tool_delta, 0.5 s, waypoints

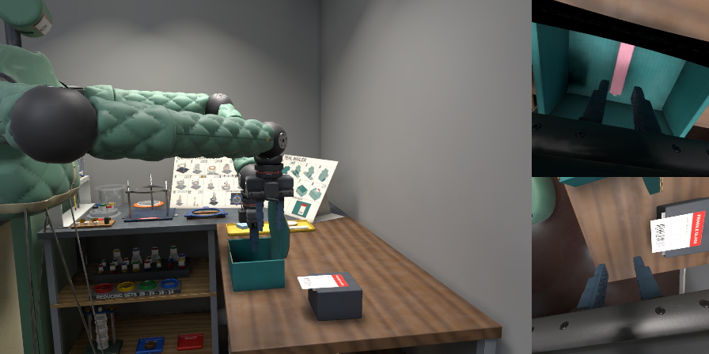R 5 280 1030, 0 100 0, 99 0 15, 36. L -43 411 1281, 0 100 0, 15 0 -99, 31. Base. Camera 503, 0 15 99, 100 2 0

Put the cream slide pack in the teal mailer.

R501500499 L486403464500500501502 B500500500
